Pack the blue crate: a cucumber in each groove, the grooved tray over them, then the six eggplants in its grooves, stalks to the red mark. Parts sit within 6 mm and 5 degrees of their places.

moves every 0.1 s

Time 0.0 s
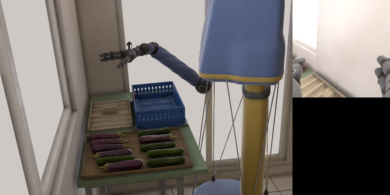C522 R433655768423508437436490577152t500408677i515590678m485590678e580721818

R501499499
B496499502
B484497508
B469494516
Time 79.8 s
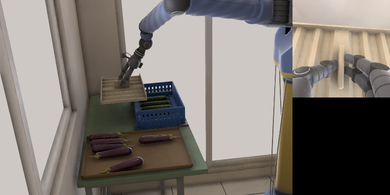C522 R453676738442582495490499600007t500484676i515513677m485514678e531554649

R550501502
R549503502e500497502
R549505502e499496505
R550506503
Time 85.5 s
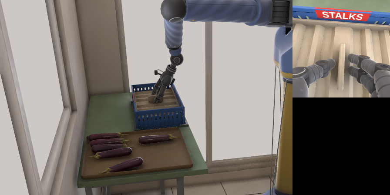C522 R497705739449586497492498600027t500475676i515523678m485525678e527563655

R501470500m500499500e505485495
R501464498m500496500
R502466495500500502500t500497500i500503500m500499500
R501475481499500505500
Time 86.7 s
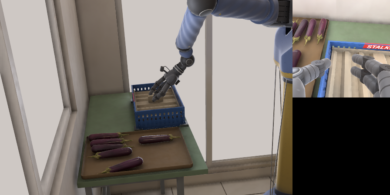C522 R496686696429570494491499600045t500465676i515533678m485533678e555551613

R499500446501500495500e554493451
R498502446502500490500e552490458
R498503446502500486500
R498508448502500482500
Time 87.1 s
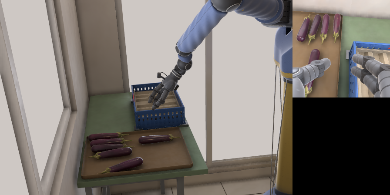C522 R494688672439579494490499599046t500465676i515534678m485534678e575545596

R497511450502500481500e520490490
R497518453502499481500e507496497
R497524457502499481500e496505501
R498527470501500485500e488514503
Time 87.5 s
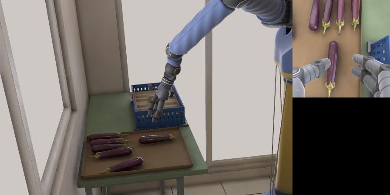C522 R493697652463593497489499599046t500465676i515534678m485534678e581543593

R500527482500500490500e484518504
R501518493500499495500
R502505499500500498500
hold
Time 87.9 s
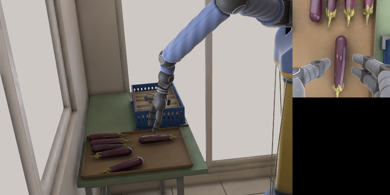C522 R493705647472596497489499599046t500465676i515534678m485534678e578547594

R502497501
R501499501
R499506500500500495500
R498513499501500490500
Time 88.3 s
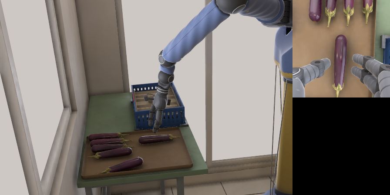C522 R493705647473596497490500599046t500465676i515534678m485534678e576548595

R497517499501500487500
R498517499501500486500
R499517500501500487500
R500517500501500489500e474516518
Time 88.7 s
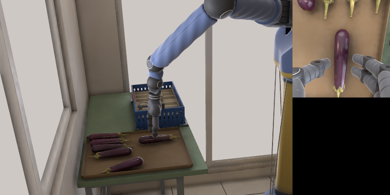C522 R492714646494600500490500599046t500465676i515534678m485534678e566553601

R501516500
R501512501500500498500
R502506501
R502501500
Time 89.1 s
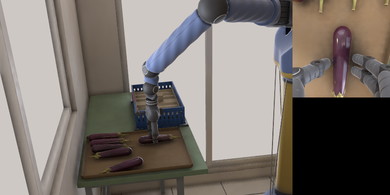C522 R492720646500600500490500599046t500465676i515534678m485534678e562557604

hold
Rt500503500i500496500m500496500
Rt500505500i500494500m500495500
Rm500495500
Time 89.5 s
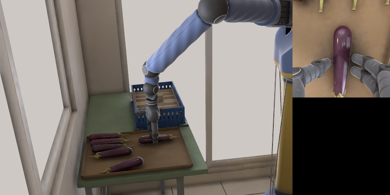C522 R492720646500600500490500599041t500467676i515531678m485531678e562558604

Rt500505500i500494500m500495500
Rt500501500i500494500m500495500
Rt500499500i500499500m500495500
Rt500501500i500498499m500499500
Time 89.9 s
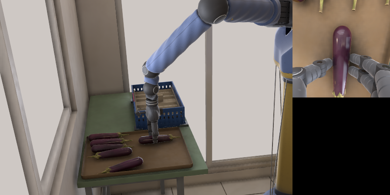C522 R492720646500600500490500599036t500468677i515527679m485526678e562558604

Rt500506499i500497499m500499499
Rt500509498i500494498m500497499
Rt500510497i500493498m500495498
Rt500508498
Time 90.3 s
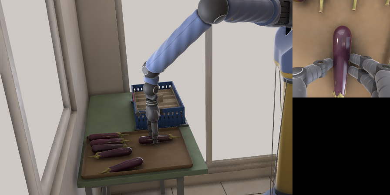C522 R492721646500600500490500599033t500471676i515527678m485527678e562558604

Rt500508498i500492498m500494498
hold
hold
hold
hold
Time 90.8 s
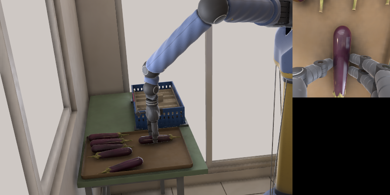C522 R492721646500600500490500599032t500471676i515526678m485526678e562558604

R501497500
hold
hold
hold
R501486501
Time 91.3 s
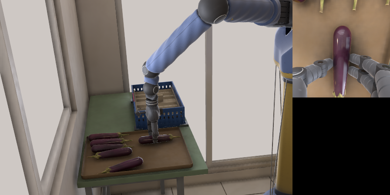C522 R492720646500600500490500599032t500471676i515526678m485526678e562557604

R501474502
R502462505499506502500e505473504
R504456511498514505500e506465507
R504459515496524509500e507462509
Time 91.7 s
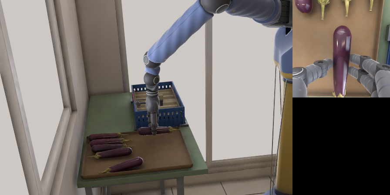C522 R492709647498600499496501600032t500471676i515526678m485526678e565545605

R505467518494532511500e506465511
R505474519492535512500
R505478520491536512500
R506482521490536511500e499479514
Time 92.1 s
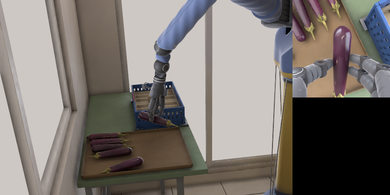C522 R494695656477597494546516587032t500471676i515526678m485526678e569530609

R506485522488536510500
R505486523487536509500
R505488523487536508500
R506490523487536506500e493489515
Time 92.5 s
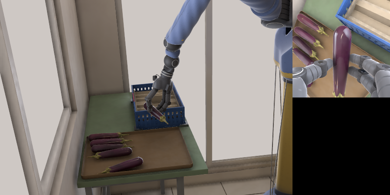C522 R495690665461592493580538547032t500471676i515526678m485526678e568522615

R506491523486536504500e491490517
R505491523486536502500e492492515
R504492523487536500500e493493513
R504493524488537498500e494493513
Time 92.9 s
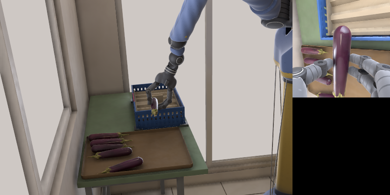C522 R496687675455589497589545492032t500471676i515526678m485526678e565516623

R504494524489538497500e494493514
R504495524490538495500e494492515
R503495525491538493500e492492517
R503496526494537491500e490495519
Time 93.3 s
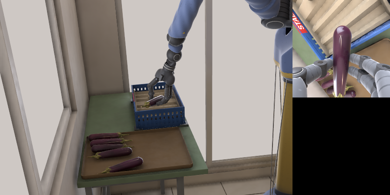C522 R498685685463592507572534439032t500471676i515526678m485526678e563511630

R503497526496537490500e488495520
R503498528498538489500e485498522
R503499531499537489500
R504500535500533489500
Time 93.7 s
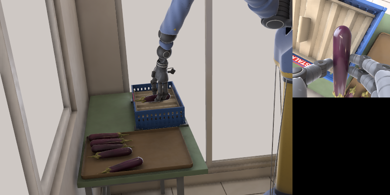C522 R499685696481597516538523410032t500471676i515526678m485526678e558508640

R505503541501527491500
R506507547501516494500
R507511549501505498500e474518527
R507514542e476520523
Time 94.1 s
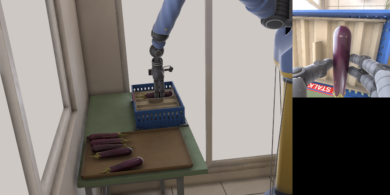C522 R502689717498598520510521403032t500471676i515526678m485526678e548512652

R506515530e480520516
R503510515e486515510
Re493509505
hold
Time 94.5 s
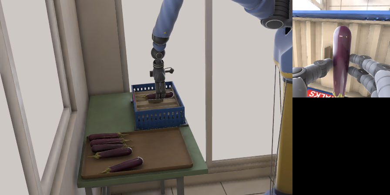C522 R503694725498598521510521403032t500471676i515526678m485526678e543517657

R502497500
hold
hold
R503507502500501500500
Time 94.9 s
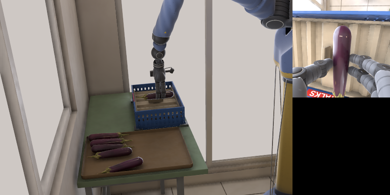C522 R503694725498598521510521403032t500471676i515526678m485526678e544517657

R505515502
R505519501500502500500
R503518501
R502515501
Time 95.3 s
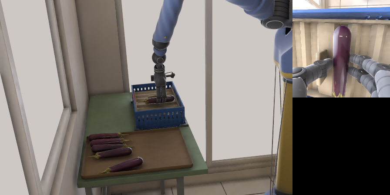C522 R504702725499598521508521403032t500471676i515526678m485526678e540522658

R502510501
hold
R502499500
hold
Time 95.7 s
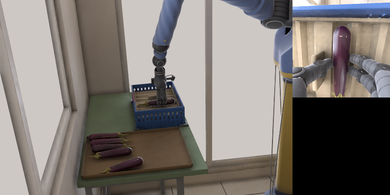C522 R504705725498598521508521403032t500471676i515526678m485526678e538525658

hold
R501499501t500506498i500495499m500496499
Rt500502500i500498500m500499500
Rt500499500i500501500m500501500
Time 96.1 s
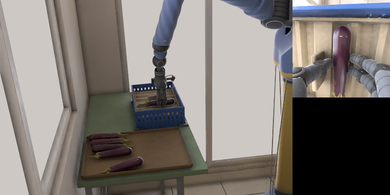C522 R504705725499598521508521403033t500471676i515527678m485526678e538525658

Rt500498500i500502500m500502500
Rt500497500i500503500m500503500
Rt500498500i500504500m500503500
hold
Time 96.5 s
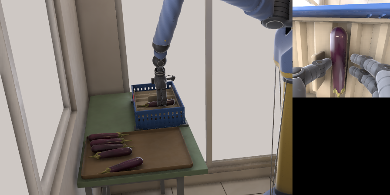C522 R504705725498598521508521403039t500468677i515530679m485529678e538525658

hold
R501496500
R501485499
R500473497499500501500
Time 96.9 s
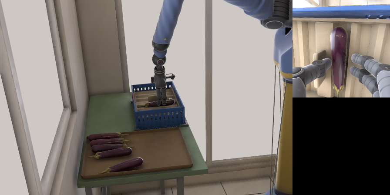C522 R504701724498598521508521403041t500468677i515532679m485530678e539523657

R498467488498499505500m500501500
R495468477497498508500t500498500i500501499m500502500e518475493
R492475464496498511500e519478490
R489482456496497513500t500499500m500502500e518483486
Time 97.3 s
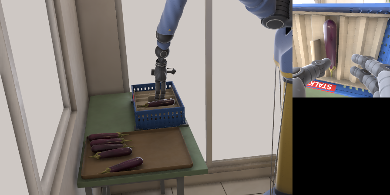C522 R501690712485598516508517402043t500466677i515532678m485532678e548511654

R487489452496496514500
R486493450495495515500
R487497451495495515500e508502483
R488499451495494514500e506505483
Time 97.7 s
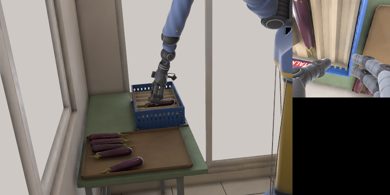C522 R493688691464593509512514402044t500466677i515532678m485533678e555508645

R487501451495494513500e504509481
R487502450495494511500e503512480
R486503450496493508500e503513482
R486504450497493505500e502512484
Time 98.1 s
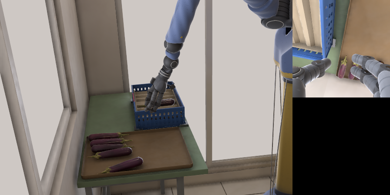C522 R486689669451587499519510402044t500466677i515532678m485533678e559511636

R486505451497493502500e500512488
R485505451497493499500e498510491
R485506451498493495500e496510495
R485506451498493492500e495512495
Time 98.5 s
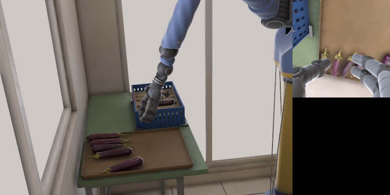C522 R480692650454588493528507404044t500466677i515532678m485533678e560514631

R484506451498494490500e500522480
R484506451498494488500e505534465
R484507450498494485500e502542464
R485508450497494483500e488539486
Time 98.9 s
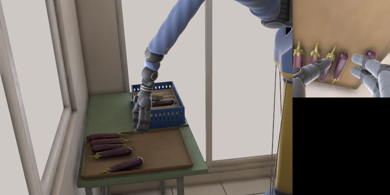C522 R472697625474596487537498407044t500466677i515533678m485533678e563525619

R483509451497495483500e477539500
R482510454497495483500e476548499
R482510453497496484500e476559495
R484511454497497485500e474564500
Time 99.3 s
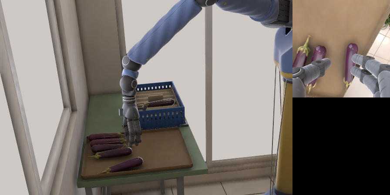C522 R466701607496599484541487410044t500466677i515533678m485533678e556543616

R488509460497498489500e476558504
R491508471498498492500e481551506
R496504485e486535506
R500500496
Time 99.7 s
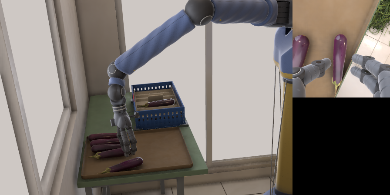C522 R462706593509598483542480411044t500466677i515533678m485533678e550560615

hold
hold
R496508498501501501500t500498500i500502500m500501500e493524502
R491518494502501501500e495538498
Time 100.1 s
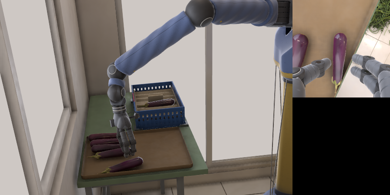C522 R461707592508598483541481411045t500465677i515533678m485533678e550563615

R493527493503501502500e495543497
R497528495504501502500m500501500
R500523497e497532499
R502515499t500503500i500497500m500498500e498531498
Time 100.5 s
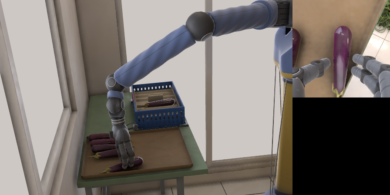C522 R458719590507599487540486410047t500464677i515534678m485534678e550576612

R503507500t500504499i500498500e497523500
Rt500502500i500498500
Rt500503499i500499500m500498499
Rt500504500i500497500m500496500
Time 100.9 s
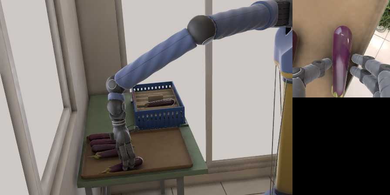C522 R459720590506599487540486410041t500468676i515532678m485531678e551579611

Rt500505500i500496500m500495500
Ri500496500
Rt500504500i500496500m500496500
Rt500501500i500500501m500499500
Rt500504499i500498500m500498500
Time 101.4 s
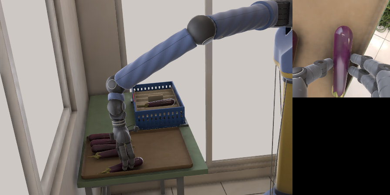C522 R459720590506599487540486410035t500471677i515529678m485527678e551579611

Rt500507498i500496499m500496499
Ri500494498m500495498
Rt500508498i500493498m500493498
hold
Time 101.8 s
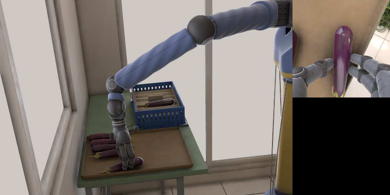C522 R459720590506599487540486410033t500472676i515529678m485527678e551580611

hold
R501486501
R501473503500500501500
R503462509500500504500
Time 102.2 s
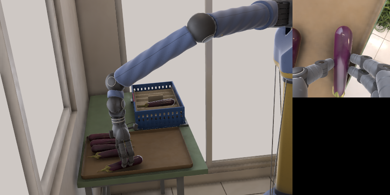C522 R458716590506599487540486410031t500473676i515528678m485526678e552575610

R506459517500501508500
R509460529501502512500
R511464540501502514500
R512469547501502515500
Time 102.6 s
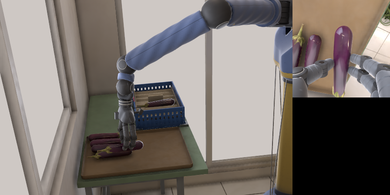C522 R461700602490599487540492409031t500473676i515527678m485526678e566560599

R513474551502503516500
R513478553502503517500
R514480553502504518500
R515482554501504518500
